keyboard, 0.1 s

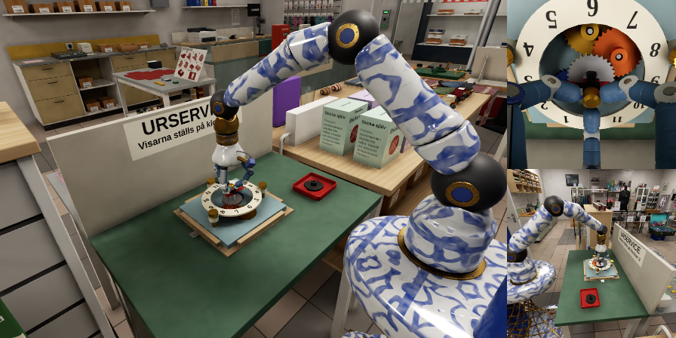R -78 460 702, 0 100 0, -97 0 -25, 22, tips 0 -21 132, 16 9 132, -15 9 132. Base. Camera 549, -1 49 87, 100 2 0

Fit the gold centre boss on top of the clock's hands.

> r9 z31 thumb 0 -3 3 index 4 3 5 middle -5 3 5
